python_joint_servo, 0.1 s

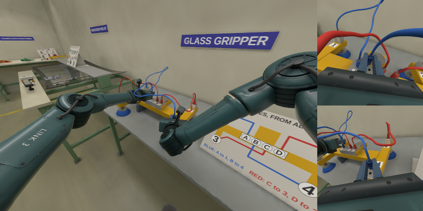R joints 113 5 -129 113 -150 88 133, 537 -35 199, 96 -9 -28, -10 -99 -1, 15. L joints 92 12 -126 38 -111 -6 49, 815 113 200, 88 -40 -26, -42 -91 -1, 15. Torso joints 371. Base. Camera 119 7 521, 85 7 -52, 8 -100 0
right.servo_j([1.965, 0.094, -2.259, 1.976, -2.625, 1.532, 2.329])
right.gripper.move(0.015)
left.servo_j([1.602, 0.210, -2.195, 0.656, -1.938, -0.109, 0.861])
left.gripper.move(0.015)
torso.move(0.371)
base.move(0.000, 0.000, 0.000)

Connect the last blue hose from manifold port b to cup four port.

right.servo_j([1.953, 0.079, -2.256, 1.956, -2.624, 1.531, 2.327])
right.gripper.move(0.000)
left.servo_j([1.576, 0.230, -2.103, 0.679, -1.936, -0.076, 0.771])
left.gripper.move(0.000)
